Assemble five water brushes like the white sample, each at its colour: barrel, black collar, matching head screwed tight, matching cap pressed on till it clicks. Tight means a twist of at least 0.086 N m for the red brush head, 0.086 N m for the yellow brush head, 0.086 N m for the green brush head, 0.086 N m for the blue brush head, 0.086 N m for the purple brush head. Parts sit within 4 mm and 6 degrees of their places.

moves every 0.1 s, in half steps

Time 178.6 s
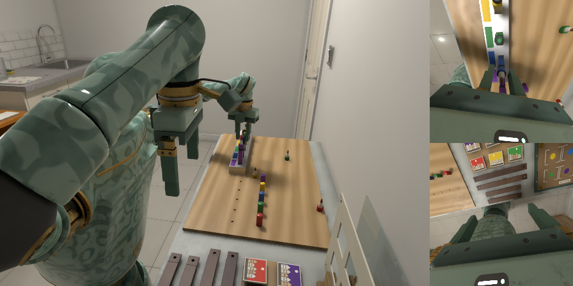C525 R486564353499600500481500402110e453536296 L527616501501600500592500462030e470583540

L498498500500390500500
L498500500498390502500
L500500500498390502500
L500498500500390500500
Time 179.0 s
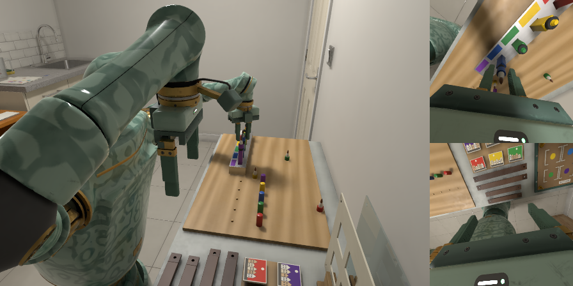C525 R486564353499600500481500402110e453536296 L527616501500600500590500543030e470583540

L498498500500390500500
L498498500500390500500
L500500500500390500500
L500500500498390500500
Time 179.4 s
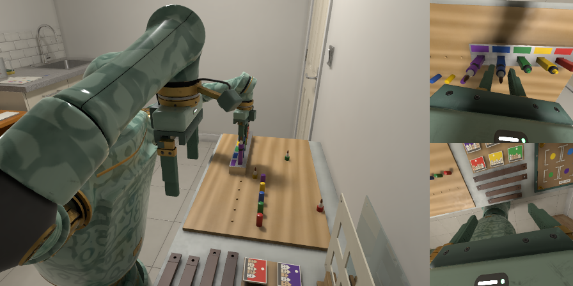C525 R486564353499600500481500402110e453536296 L527616501499600501530500595030e470583540

L498498500498388500500
L498498500500388500500
L500498498500390500500
L500500498498390500500
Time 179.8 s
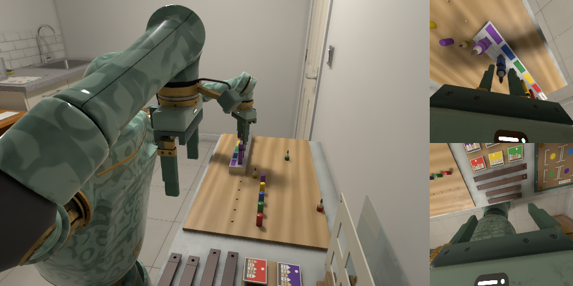C525 R486564353499600500481500402110e453536296 L527616501500600500449500586030e470583540

L498500500498398500500
L498498502500436500500
L500498500500478500500
hold
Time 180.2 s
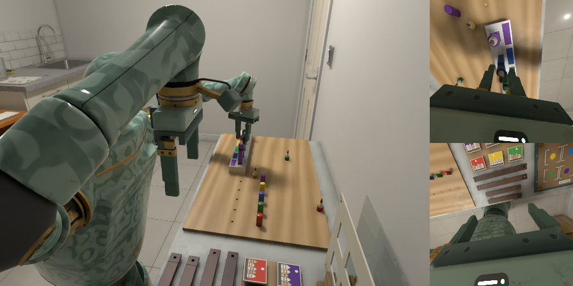C525 R486564353499600500481500402110e453536296 L527616501500600500420500560030e470583540

L498500500500500500500
L498500500500500500483
hold
hold
